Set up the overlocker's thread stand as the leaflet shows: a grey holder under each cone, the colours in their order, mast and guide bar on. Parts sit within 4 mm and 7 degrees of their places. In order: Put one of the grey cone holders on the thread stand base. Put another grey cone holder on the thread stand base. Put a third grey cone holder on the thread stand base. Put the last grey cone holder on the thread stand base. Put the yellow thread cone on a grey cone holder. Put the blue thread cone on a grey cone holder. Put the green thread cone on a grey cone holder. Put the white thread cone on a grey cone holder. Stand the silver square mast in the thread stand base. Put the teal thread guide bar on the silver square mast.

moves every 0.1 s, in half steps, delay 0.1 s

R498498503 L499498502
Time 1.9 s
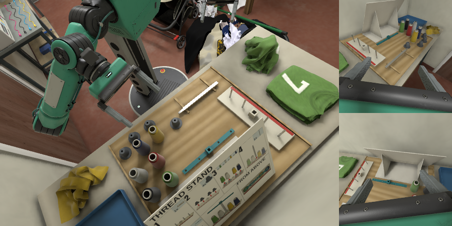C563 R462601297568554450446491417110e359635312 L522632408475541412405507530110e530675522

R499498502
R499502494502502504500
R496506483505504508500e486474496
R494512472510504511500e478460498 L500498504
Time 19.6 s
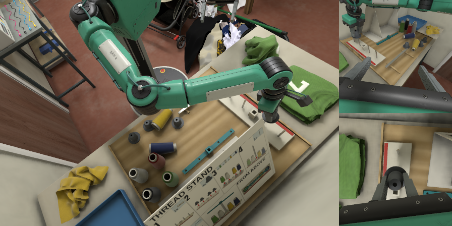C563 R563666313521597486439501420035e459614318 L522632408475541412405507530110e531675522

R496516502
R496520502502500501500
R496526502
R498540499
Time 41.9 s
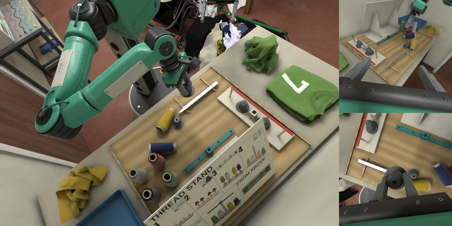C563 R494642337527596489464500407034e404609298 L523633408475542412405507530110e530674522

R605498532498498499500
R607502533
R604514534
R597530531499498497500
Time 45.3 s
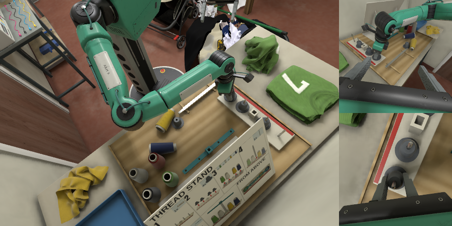C563 R535685349527596492467502406034e438630309 L523632408475541412405507530110e531675522

hold
hold
R499500502500500500518
hold
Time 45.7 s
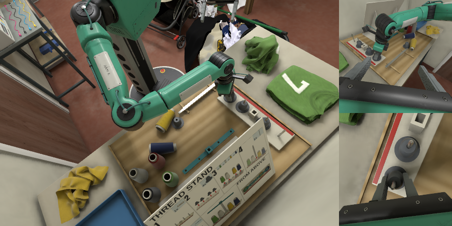C563 R535685349527596492467502406034e438630309 L523632408475541412405507530110e531675522

hold
hold
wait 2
R497470501
R490444501500502500500
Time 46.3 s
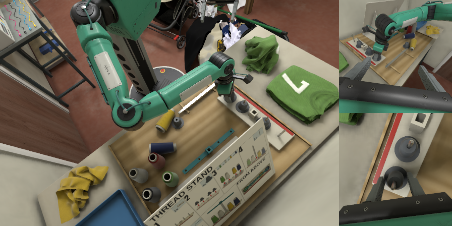C563 R535685349527596492467502406052e438630309 L523633408475541412405507530110e531675522

R470434502500508500500
R445444505498516499500e471472482
R416468505498524499500
R395492504500528500500
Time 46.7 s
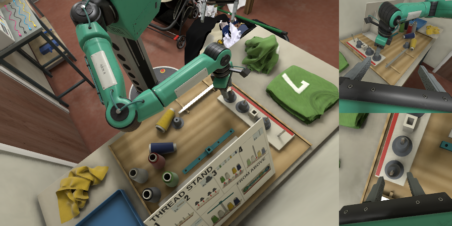C563 R527673349527596489459501409052e431624305 L523632408475541412405507530110e530674522

R389506495499530502500
R389508484499534502500
R392508471500534500500
R393506460500534500500
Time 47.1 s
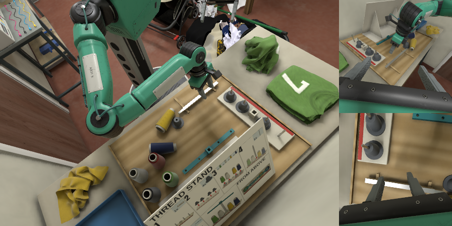C563 R504674347524596483439501421052e413625301 L523632408475541412405507530110e530674522

R399504447499534502500
R407504438499534502500e400474493
R415502429499532502500e400466497
R423502427499530502500
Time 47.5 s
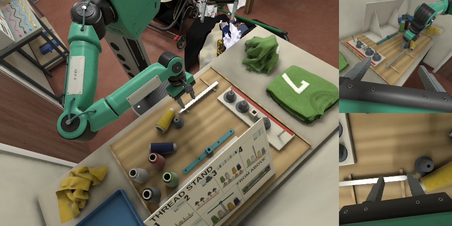C563 R482675335519595477421501439052e390619299 L522632408475541412405507530110e531675522

R438500437497524501500
R456500453497518501500
R477498476499510502500
R493498493
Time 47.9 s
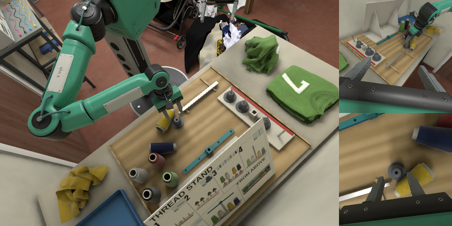C563 R471676323515595473412500452052e378616301 L522632408475542412405507530110e531675522

hold
hold
hold
R499498502
R503508502500504500508
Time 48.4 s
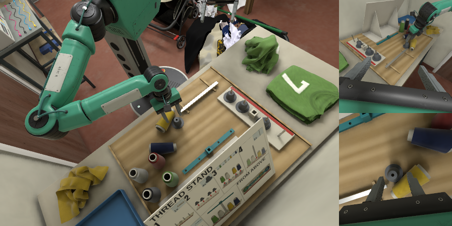C563 R470676322514595473412500453052e378615301 L522632408475542412405507530110e531675522

R508526503500508500500
R511542502500510500500
R510548499500508500500
R504548500500504500500
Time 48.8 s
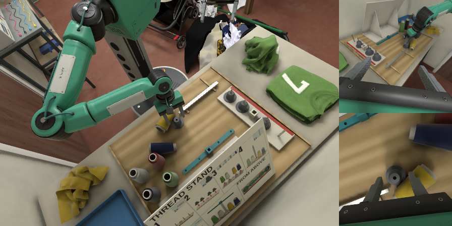C563 R473681321513595471409499458059e382619300 L523632408475541412405507530110e531674522

R497556505
R486554510
R496514502
R498500503502502497500
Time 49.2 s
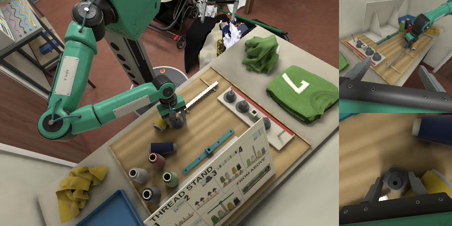C563 R473689322512595472409499458060e382621300 L522633408475542412405507530110e531675522

hold
hold
hold
hold
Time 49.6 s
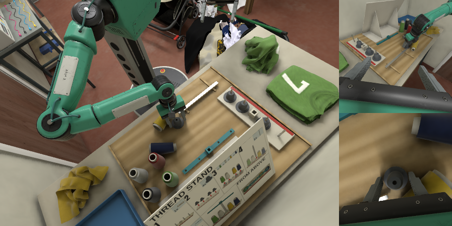C563 R473689322513595472409500459060e382621301 L522632408475542412405507530110e531675522

R501496503
hold
hold
hold
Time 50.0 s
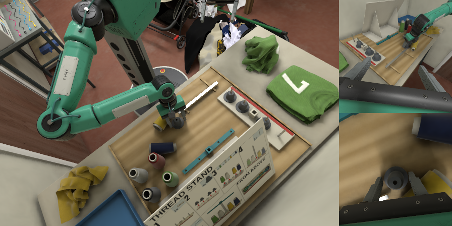C563 R473689322513595472409500459060e382621301 L522632408475542412405507530110e531675522

hold
R499498502500500500460
R499498502500500500460
R499498502500500500460
R499498502500500500490
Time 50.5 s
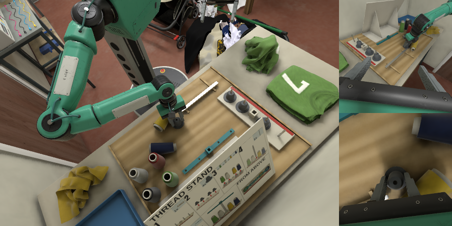C563 R473689322513595472409500459034e382621301 L522632408475542412405507530110e531675522

R499498502500500500490
R499496502500500500490
hold
hold
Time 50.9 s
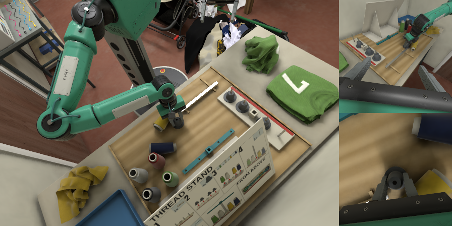C563 R473689322513595473409500459034e382621301 L522632408475542412405507530110e531675522

hold
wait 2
R501470503
R501440503
R505412503
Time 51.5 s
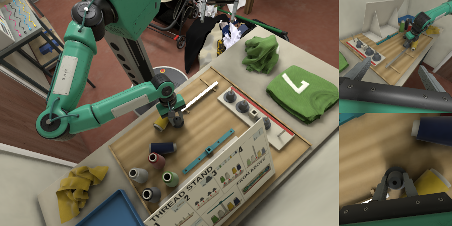C563 R473683322513595473409500459034e381619300 L522632408475542412405507530110e531675522

R514398504e514472493
R526394507499498502500e539474492
R540398511497496501500e556480491
R560412517500496500500
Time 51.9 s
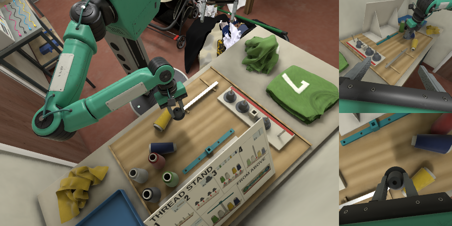C563 R479661323513595472410500457034e388614299 L522633408475542412405507530110e531675522

R578426519500494500500
R592450523500492500500
R603470525498492499500
R606482523498492499500
